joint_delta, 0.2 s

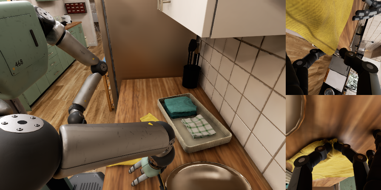R joints 79 35 -113 77 -51 17 -65, 542 -179 930, -12 33 -94, -94 -33 0, 1, tips 0 -12 145, 23 81 143, 0 7 147, -23 78 145. L joints 40 20 -127 104 52 -34 -143, 323 -127 923, 55 -70 -46, 29 -35 89, 22, tips 0 21 145, 23 -100 132, 0 -18 147, -23 -100 132. Torso joints 922. Base. Camera 524 -529 1524, 0 84 -55, 100 -3 -4

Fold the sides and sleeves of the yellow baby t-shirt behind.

R497501500500504498499499t500510496i500496502m500485492r500500500 L498502499498501503501492t500495500i500497497m500505500r500497497 B500500500
